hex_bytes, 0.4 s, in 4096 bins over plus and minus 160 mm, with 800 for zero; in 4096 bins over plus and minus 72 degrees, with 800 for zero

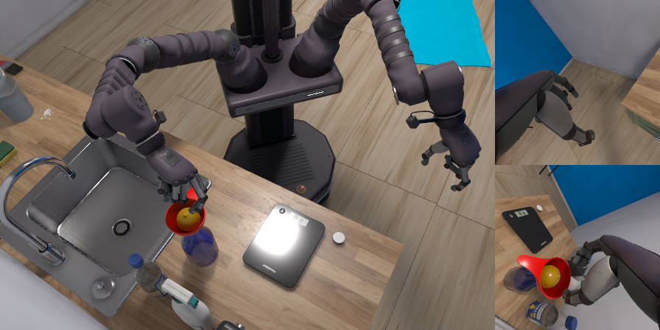R -229 802 446, -14 92 -37, 92 -2 -38, 57, tips 15 6 139, 24 78 140, 6 78 140, -9 32 70, -22 32 63. L 408 877 536, -5 100 -1, -56 -2 83, 50, tips 15 4 140, 15 -88 140, 7 -35 79, -9 -32 70, -23 -32 62. Camera 1109, -7 83 56, 100 9 0

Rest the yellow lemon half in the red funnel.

8F792E69A8008008002407FF6EC8027FF9178007FD9148008008008008008008008008008008008008008E4800800800800800800800800800800800800800800800
